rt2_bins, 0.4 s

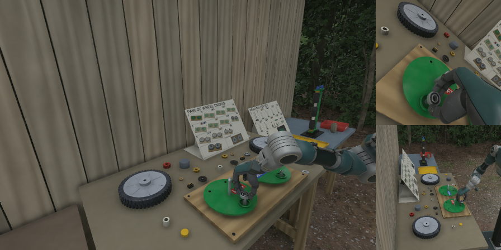R 391 -10 82, -1 0 -100, 100 2 -1, 24, tips 15 25 124, 24 65 126, 6 63 125, -10 43 56, -22 42 51. Base. Camera 75 439 501, 77 -56 -31, -60 -80 -5

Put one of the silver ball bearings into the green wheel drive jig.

0 128 128 115 128 128 128 230 128 128 128 128 128 128 128 128 128 128 128 128 128 128 128 128 128 128
